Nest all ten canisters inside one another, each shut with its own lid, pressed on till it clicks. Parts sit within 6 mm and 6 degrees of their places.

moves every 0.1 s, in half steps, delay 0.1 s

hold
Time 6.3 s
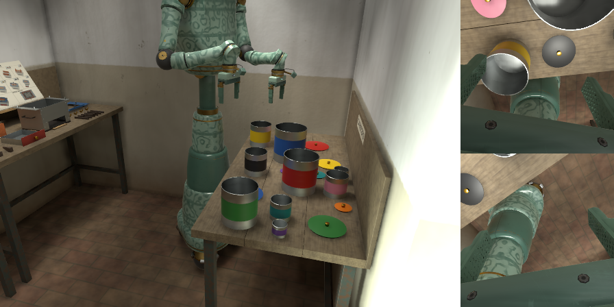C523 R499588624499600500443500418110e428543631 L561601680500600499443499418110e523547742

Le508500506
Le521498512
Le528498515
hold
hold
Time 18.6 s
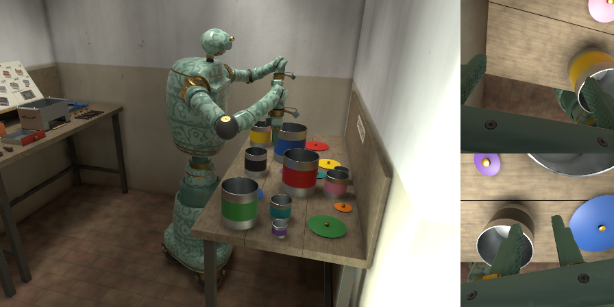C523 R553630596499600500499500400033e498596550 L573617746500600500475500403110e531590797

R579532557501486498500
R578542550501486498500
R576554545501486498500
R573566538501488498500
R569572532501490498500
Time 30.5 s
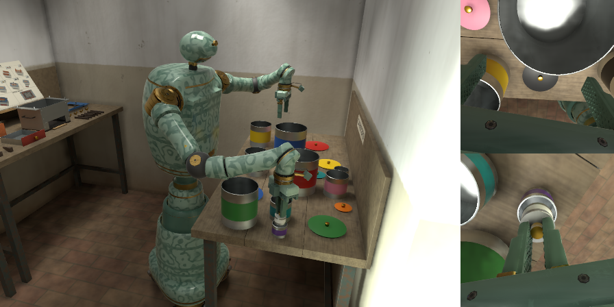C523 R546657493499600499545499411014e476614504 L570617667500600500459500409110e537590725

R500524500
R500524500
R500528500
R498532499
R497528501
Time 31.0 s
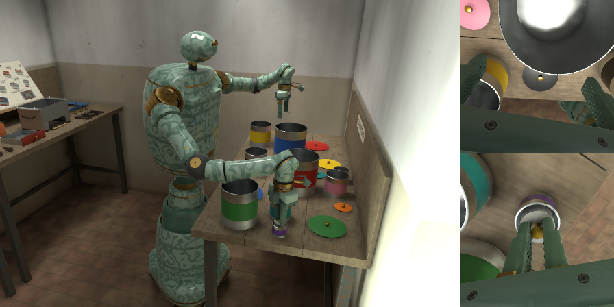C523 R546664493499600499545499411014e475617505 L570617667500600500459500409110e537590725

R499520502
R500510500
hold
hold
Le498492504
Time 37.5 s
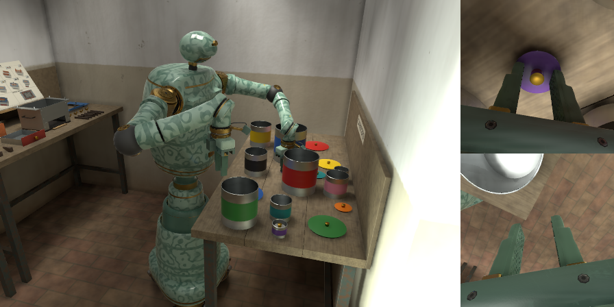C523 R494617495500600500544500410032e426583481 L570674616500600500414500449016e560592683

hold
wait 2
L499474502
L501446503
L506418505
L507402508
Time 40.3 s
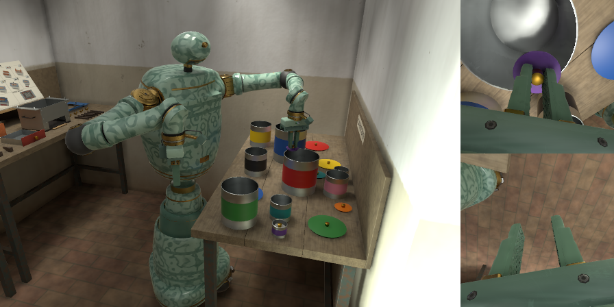C523 R456617477500600500518500402032e386583482 L567628575500600500403500475013e572567647

B504480419
B504480419
B505481420
B505482424
B504483428
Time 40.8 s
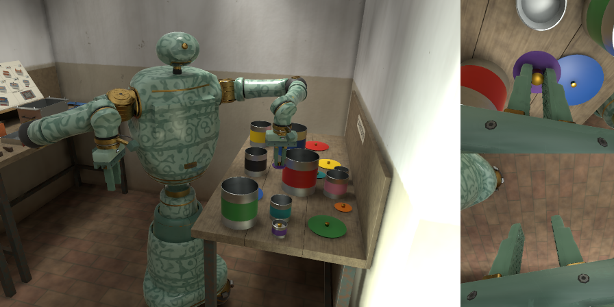C523 R410617470500600500488500401032e346583495 L545627530500600500400500505013e571567598

B504484435
L498498504 B504486442
B504488450
B503490459
B502493470
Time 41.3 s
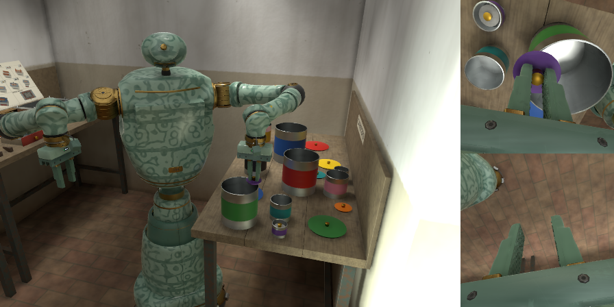C523 R374618474500600500466500406032e318583513 L520628502500600500404500528013e561567562

B501495481
B501498491
hold
hold
hold
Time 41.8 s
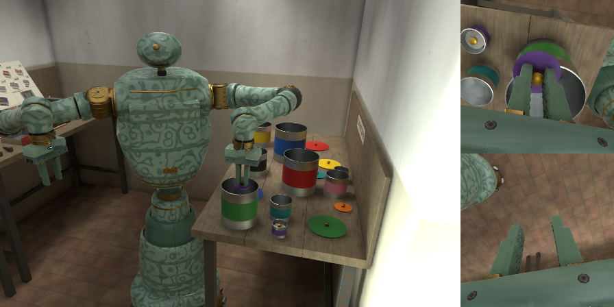C523 R365617476500600500460500409032e311583519 L512628495500600500406500534013e557567552

hold
hold
hold
L525506498
L550512497
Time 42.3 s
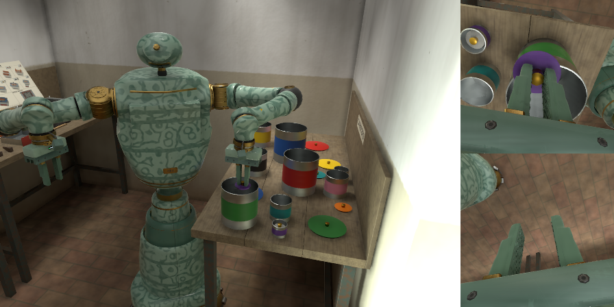C523 R365617476500600500460500409032e311583519 L512628495500600500406500534013e557567553

L577524496
L590534496
L588554497
L575572495
L566584496499502497500
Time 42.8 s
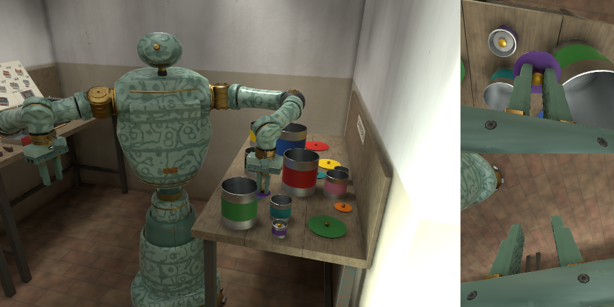C523 R365617476500600500460500409032e311583519 L531636494499600500406499534013e561573559

L559584497
L547568500
L533550500
L516526499
L504508500
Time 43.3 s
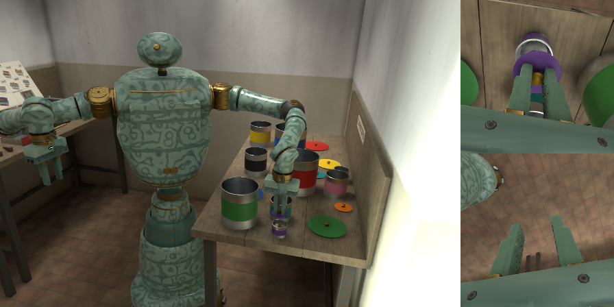C523 R365617476500600500460500409032e311583519 L545655493500600500406500534013e562583561

hold
hold
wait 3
L498496499
hold
hold
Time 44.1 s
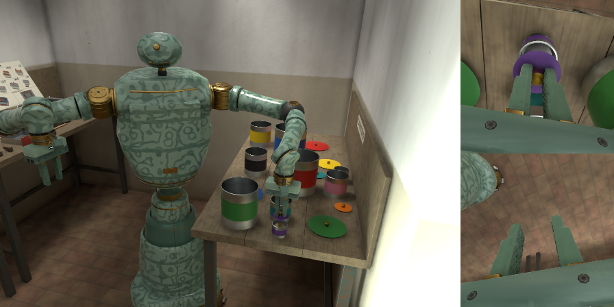C523 R365617476500600500460500409032e311583519 L545656492500600500406500535013e562584561

hold
L499514502
L499528502
L499530502
L498526499
L498522499
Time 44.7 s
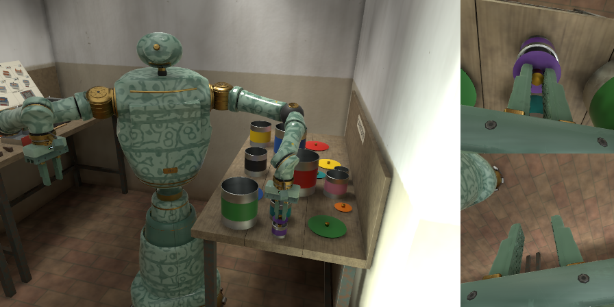C523 R365617476500600500460500409032e311583519 L545660492500600500406500534013e562586561

L499520502
L499518502
L501518503
L501526503502500501500
L501532503
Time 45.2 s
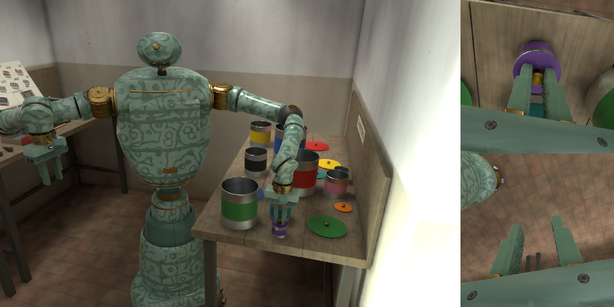C523 R365617477500600500460500409032e311583519 L545664492500600499406501534013e561588560

hold
L501532503
hold
hold
L505498504
L508468506500500500500
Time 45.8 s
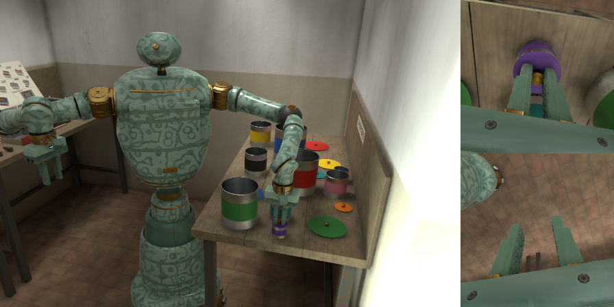C523 R365617477500600500460500409032e311583519 L545664492500600500406500534013e561588560

L513448506
L511444510
L514452513
L519456511
L523458513
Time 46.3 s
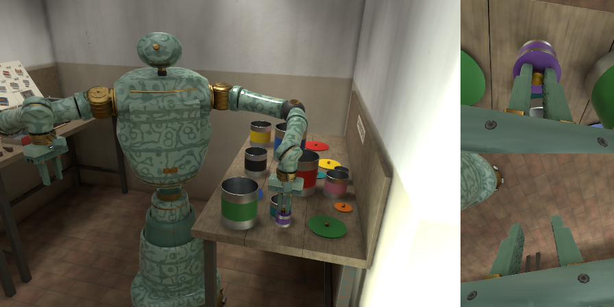C523 R365617476500600500460500409032e311583519 L549653494500600499406500534013e563583564

L522458515
L525458516e510476522
L529460518
L541466526
L554472536
